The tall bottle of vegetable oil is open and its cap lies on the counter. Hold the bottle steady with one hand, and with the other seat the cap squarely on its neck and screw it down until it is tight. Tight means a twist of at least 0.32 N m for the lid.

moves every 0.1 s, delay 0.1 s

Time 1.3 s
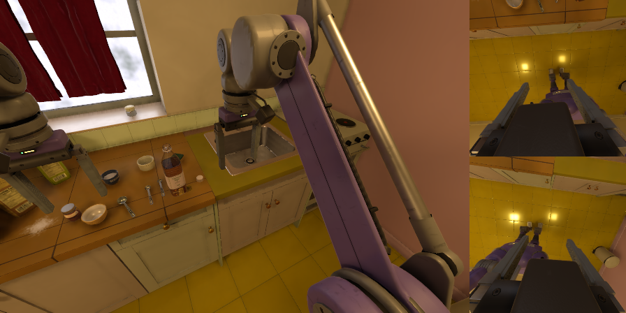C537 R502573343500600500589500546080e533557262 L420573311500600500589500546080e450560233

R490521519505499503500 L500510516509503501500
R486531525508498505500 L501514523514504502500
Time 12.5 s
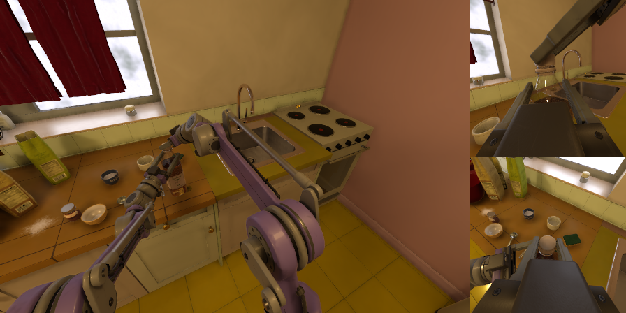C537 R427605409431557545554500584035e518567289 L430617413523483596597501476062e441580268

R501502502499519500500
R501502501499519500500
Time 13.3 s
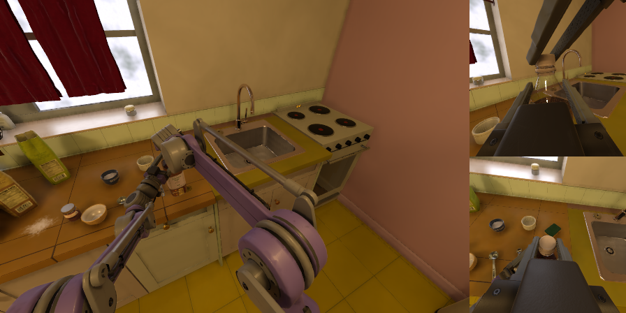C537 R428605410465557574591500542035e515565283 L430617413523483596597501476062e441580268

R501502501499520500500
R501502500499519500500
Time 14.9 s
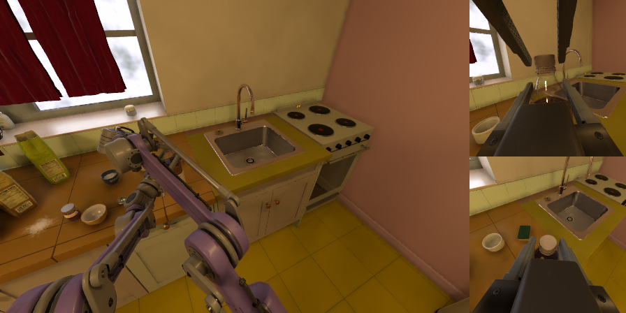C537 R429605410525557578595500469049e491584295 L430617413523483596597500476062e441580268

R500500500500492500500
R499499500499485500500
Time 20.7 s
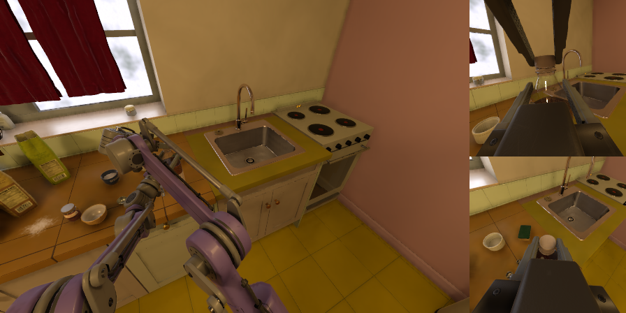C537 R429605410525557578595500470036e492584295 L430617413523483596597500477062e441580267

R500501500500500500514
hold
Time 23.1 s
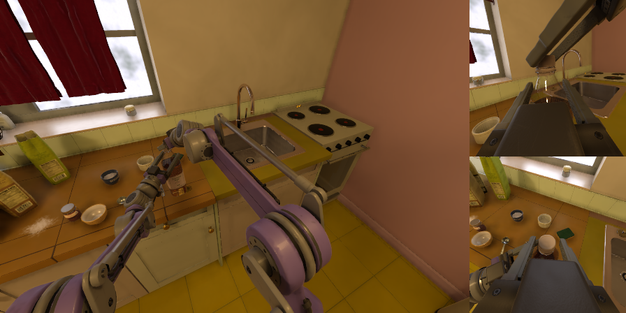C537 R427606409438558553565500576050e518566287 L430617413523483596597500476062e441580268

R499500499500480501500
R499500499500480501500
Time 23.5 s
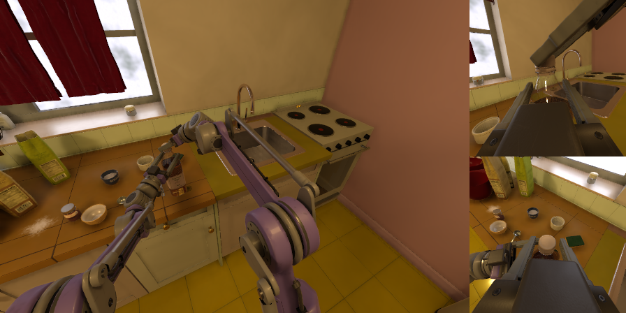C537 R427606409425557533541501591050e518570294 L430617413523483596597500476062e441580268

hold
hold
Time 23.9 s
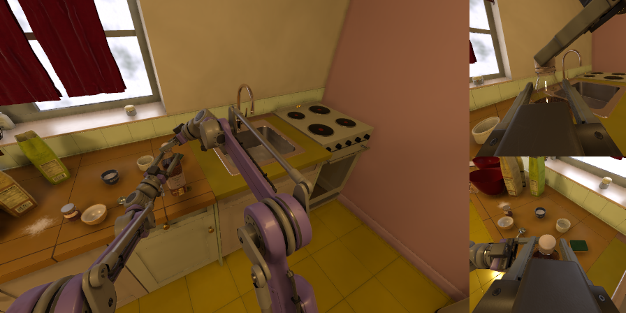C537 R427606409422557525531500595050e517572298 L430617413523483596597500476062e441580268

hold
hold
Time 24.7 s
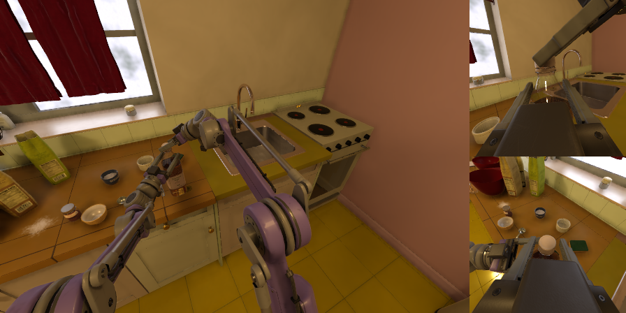C537 R427606409422557525531500595050e517573298 L430617413523483596597500476062e441580268

hold
hold
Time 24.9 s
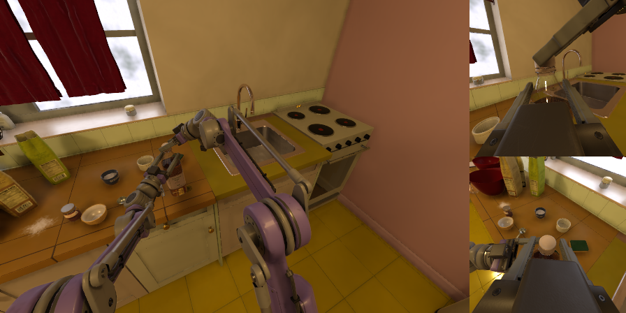C537 R426606409422557525531501595050e517573298 L430617413523483596597500476062e441580268

hold
hold
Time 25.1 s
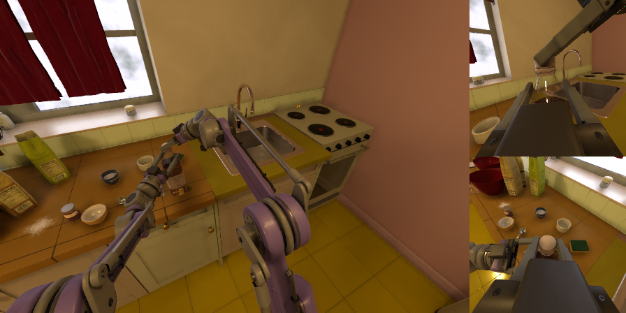C537 R426606409422557525531501595036e517573298 L430617413523483596597500476062e441580268

hold
R501501501500504500500
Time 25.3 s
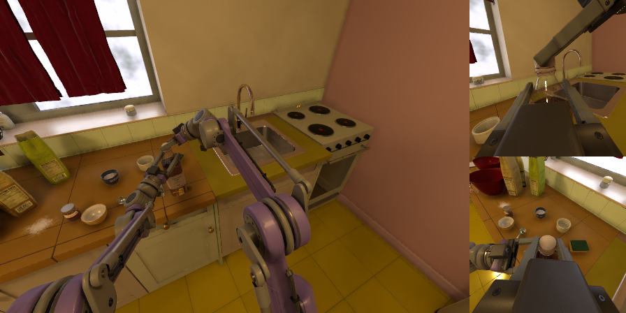C537 R426606409422557525531501595036e517573298 L430617413523483596597500476062e441580268

R501501501500511500490
R501501502500517499500
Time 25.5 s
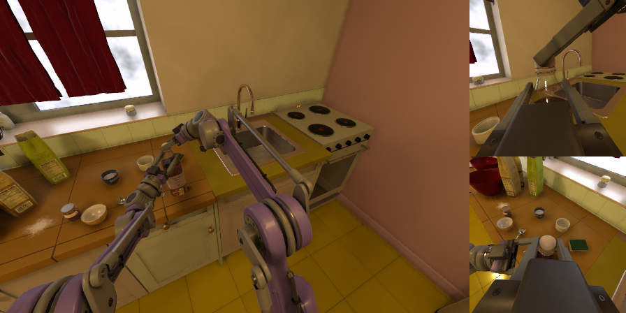C537 R426606409423557528535501594035e517572297 L430617413523483596597501476062e441580268

R501501502500519499500
R501501502500518500500
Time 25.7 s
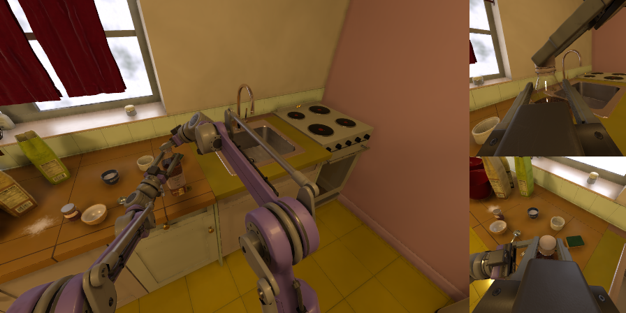C537 R427606409428557538547500588035e518570293 L430617413523483596597500476062e441580268

R501501502500518500500
R501501502500518499500
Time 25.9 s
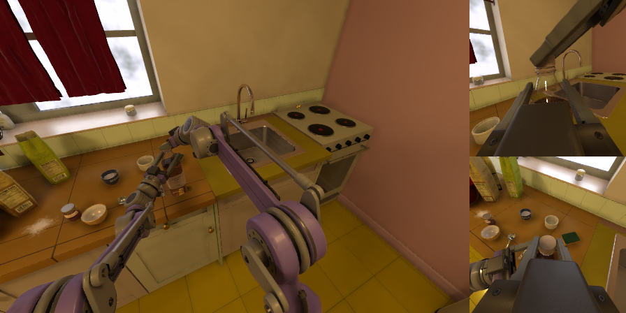C537 R427606409433557548558500581035e518567289 L430617413523482596597500476062e441580268

R501502501500518499500
R501502501500518500500
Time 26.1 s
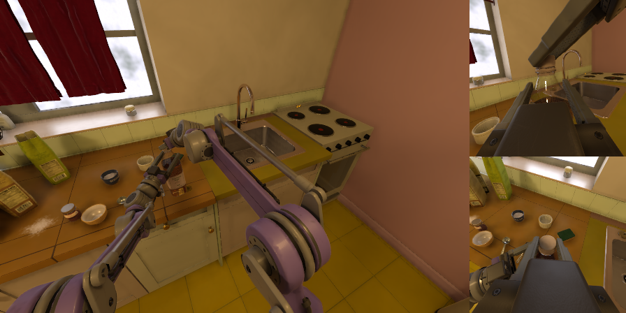C537 R427606410441557556569500572035e518566286 L430617413523482596597500476062e441580268

R501502501500518500500
R501502501499518499500
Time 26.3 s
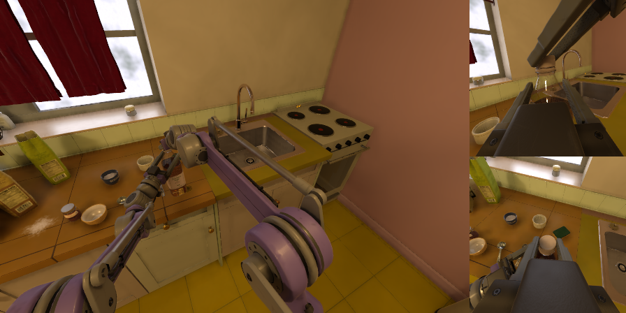C537 R427606410449557564578500562035e518565284 L430617413523482596597501476062e441580268

R500502501499518499500
R500502501499518500500
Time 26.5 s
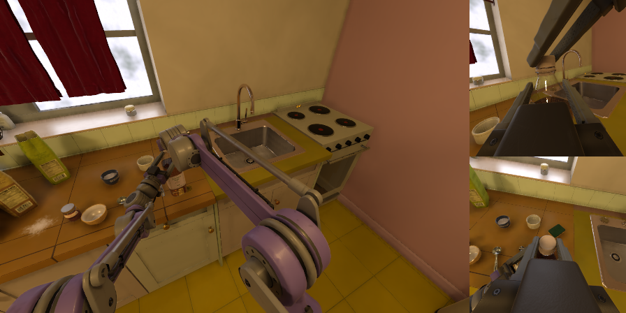C537 R427606410458557570586500551035e517565283 L430617413523483596597500476062e441580268

R501502501499518500500
R501502500499519500500
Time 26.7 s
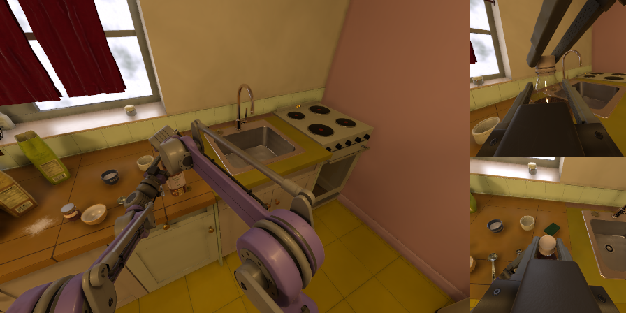C537 R428606410467557575592500540035e515566283 L430617413523483596597500476062e441580268

R501502500499519500500
R500502500499519500500
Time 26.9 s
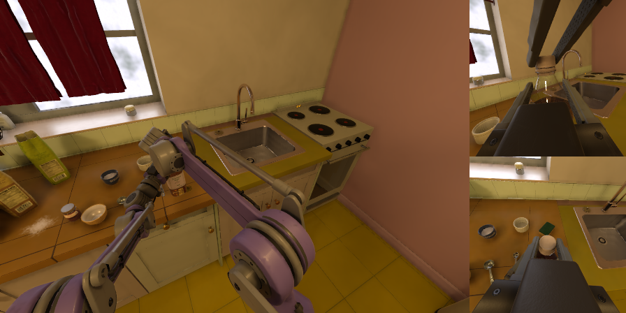C537 R428606410478557579596500526035e512567284 L430617413523483596597500476062e441580268

R501502500499519500500
R500502500499518500500
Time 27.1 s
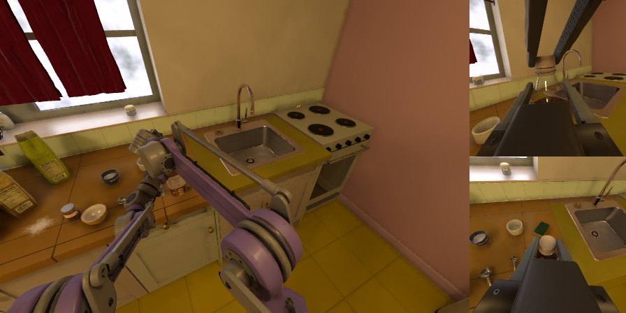C537 R428606410489557581599500513035e509568285 L430617413523483596597500476062e441580268

R500502500499518500500
R500502500500519500500
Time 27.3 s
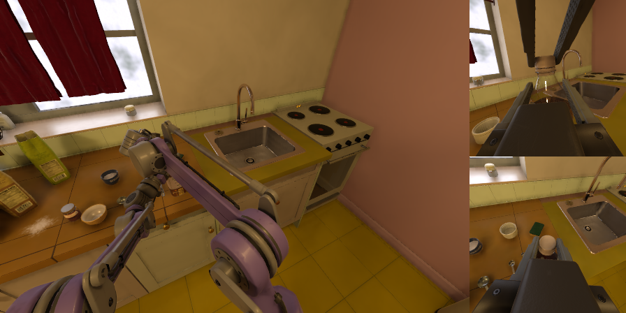C537 R428606410500557582600500500035e505571287 L430617413523483596597500476062e441580268

R500502500500519500500
R500502499499515500500
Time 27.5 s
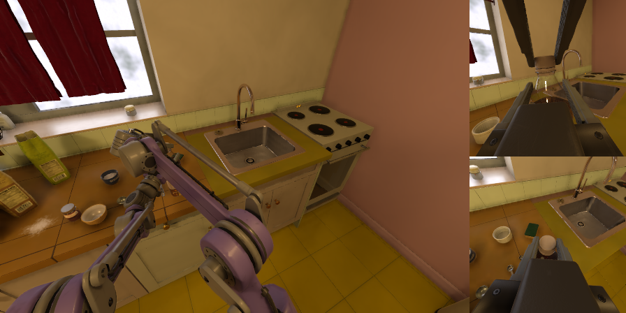C537 R429606410511557581599500487035e500575290 L430617413524483595597500475062e441580268

hold
hold
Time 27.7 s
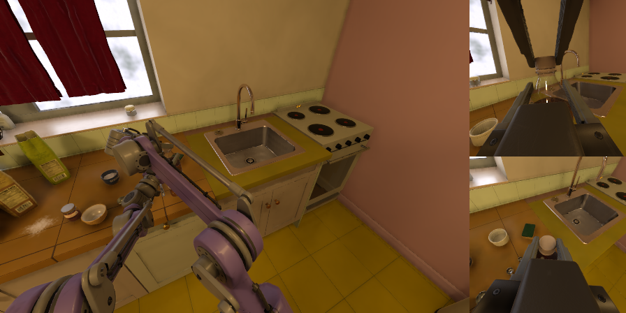C537 R429606410517557580598500480035e497578292 L430617413526483595596500473061e440580268

L501502501500497500504
hold
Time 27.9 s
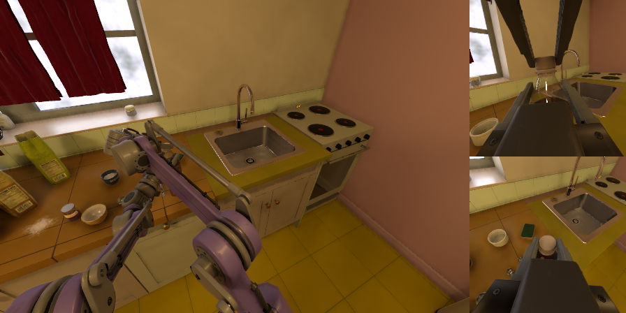C537 R429606410517557580598500479035e496579292 L430617413526483595597500474061e440580268

hold
hold
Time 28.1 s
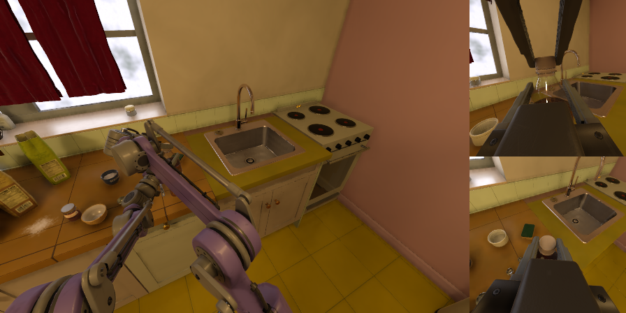C537 R429606410517557580598500479035e496579292 L430617413526483595596500474061e440580268

hold
hold
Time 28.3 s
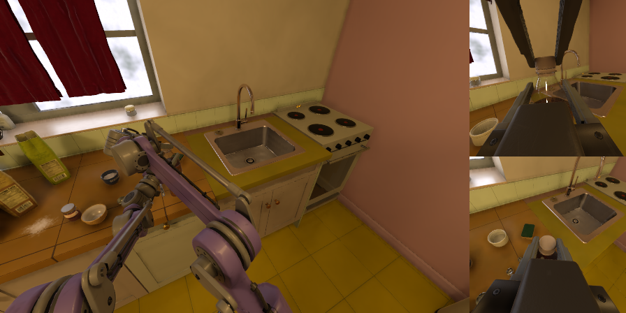C537 R429606410517557580598500479035e496579292 L430617413526483595596500474061e440580268

R500502501500504500540 L501502501500497500519
R500502501500504500540
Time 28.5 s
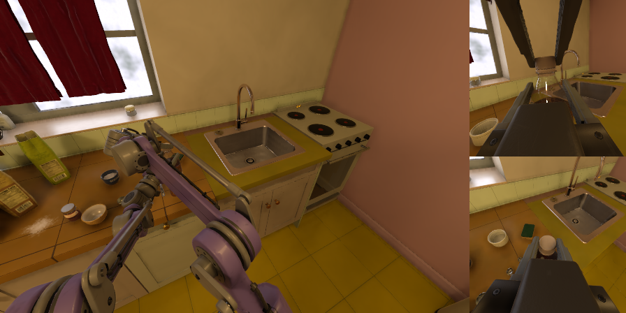C537 R429606410517557580598500479035e496579292 L430617413526483595596500474061e440580268

R500501501499503500540 L500501501
R501500500499501500526
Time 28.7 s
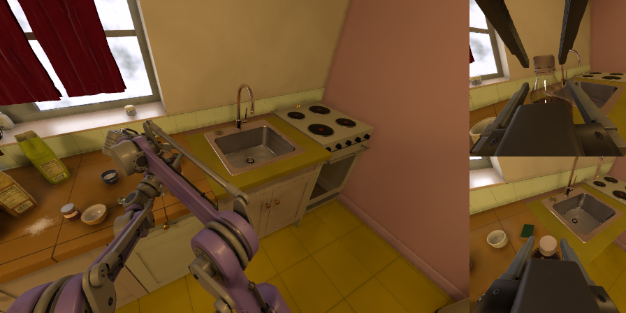C537 R429606410519557580597500477061e495580292 L430618413525483595597500475080e441580268

hold
R501501499
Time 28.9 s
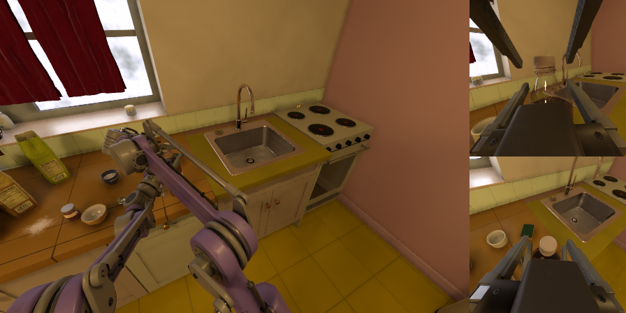C537 R429606410519557580597500477080e495580293 L430618413524483596597500476080e441580268

R499498493 L499501496
R496494482 L497502487
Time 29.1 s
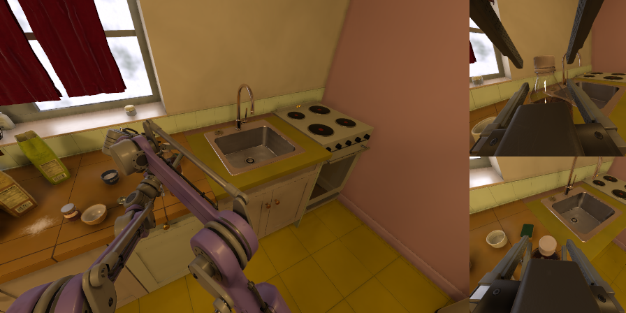C537 R429606410519558580597500477080e495580293 L430618413524483596597500476080e441580268

R492488468 L494504475
R489484457 L491506466
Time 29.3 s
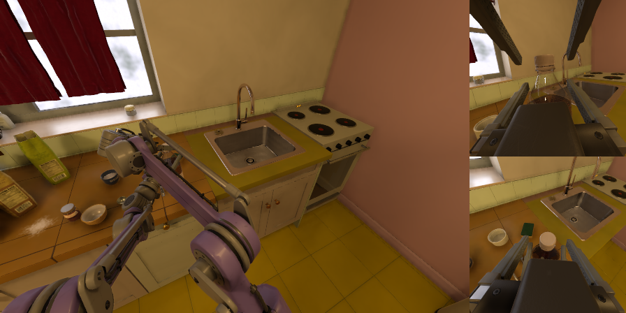C537 R428604405519558579597500477080e495579290 L429618409524483596597500476080e441579266

R489483456 L489506461
R491486463 L490507460
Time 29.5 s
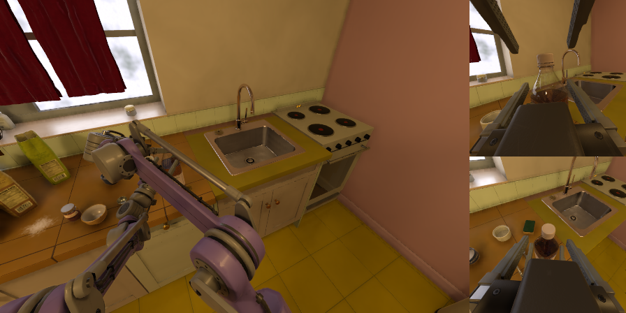C537 R425601396519558580597500477080e497575287 L427620402523483596597500476080e440576263

R494491476 L491507464
R497497489 L494506472
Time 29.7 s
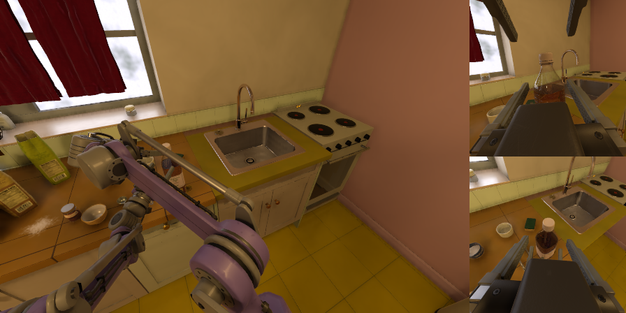C537 R423598388519557580597500477080e498573283 L425621393523483596597500476080e440574259

R500500498 L496504483
L498501493
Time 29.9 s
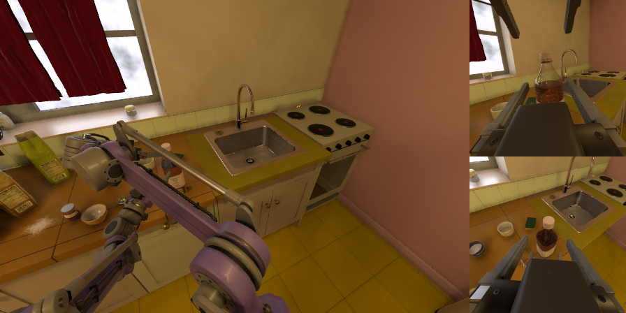C537 R423597387519557580597500477080e498572282 L424622388523483596597500476080e440572257

hold
R500500500
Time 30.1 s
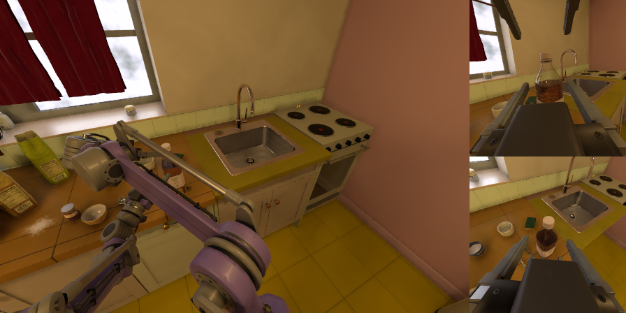C537 R423597387519558580597500477080e498572282 L423622387523483596597500476080e440571256

hold
hold
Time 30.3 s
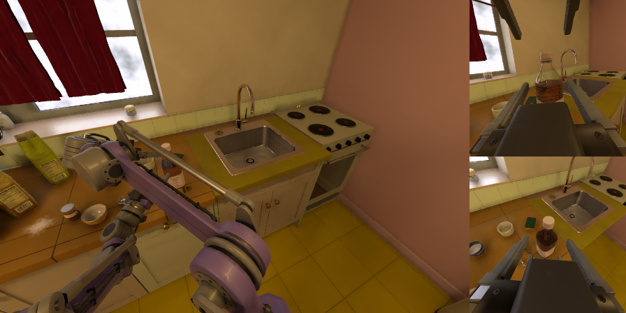C537 R423597387519558579597500477080e498572282 L423622387523483596597500476080e440571256

hold
hold
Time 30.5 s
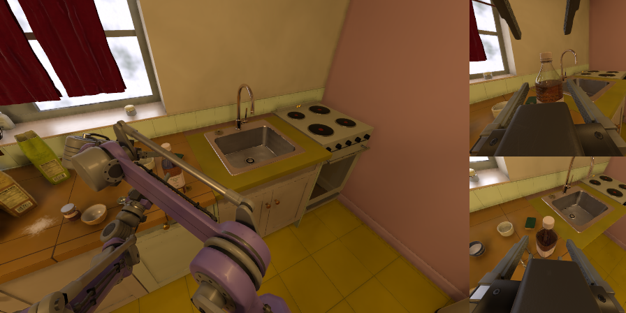C537 R423597387519558579597500477080e498572282 L423622387523483596597500476080e440571256

hold
hold
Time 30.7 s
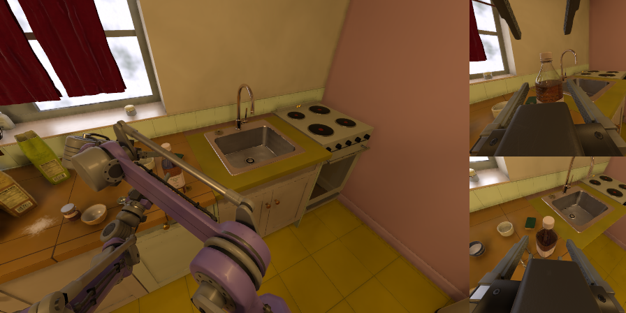C537 R423597387519558579597500477080e498572282 L423622387523483596597500476080e440571256

done
